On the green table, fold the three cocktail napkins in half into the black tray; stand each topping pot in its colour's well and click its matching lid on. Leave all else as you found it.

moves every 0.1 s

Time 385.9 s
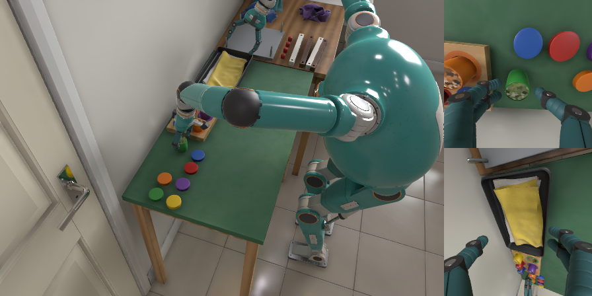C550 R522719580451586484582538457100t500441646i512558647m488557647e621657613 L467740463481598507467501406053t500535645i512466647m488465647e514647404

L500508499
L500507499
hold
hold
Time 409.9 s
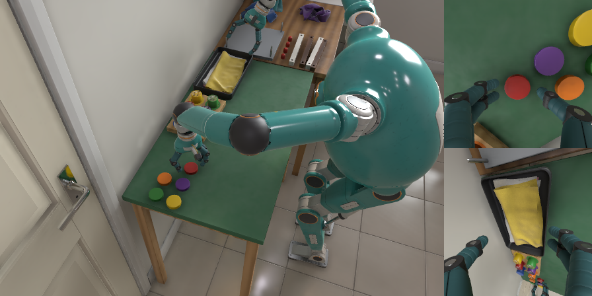C550 R522719580451586484582538457100t500441646i512558647m488557647e621657613 L476745440500600500410500457062t500540646i512461646m488461646e518653388

L500507500
L500507500
L500506500
L500504500
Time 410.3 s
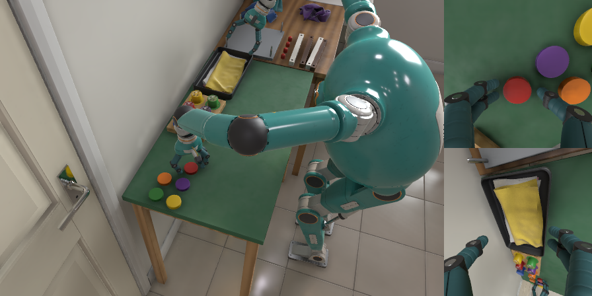C550 R522719580451586484582538457100t500441646i512558647m488557647e621657613 L476748440500600500410500457062t500540646i512461646m488461646e517654389

L500502500
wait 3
Lt500496500i500504500m500504500
Lt500495500i500505500m500505500
Li500505500
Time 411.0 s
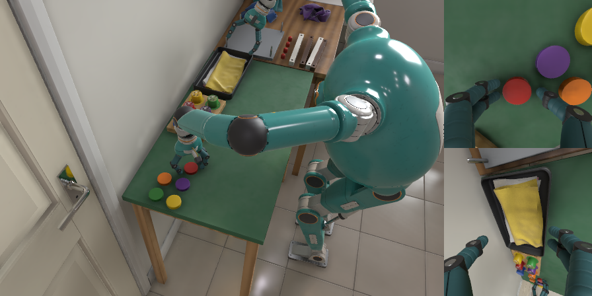C550 R522719580451586484582538457100t500441646i512558647m488557647e621657613 L476748440500600500410500457058t500539646i512464646m488464646e517654389

Lt500495500i500505500m500505500
Lt500495499i500505500m500505500
Lt500495499i500505500m500505500
Lt500495500i500505500m500505500
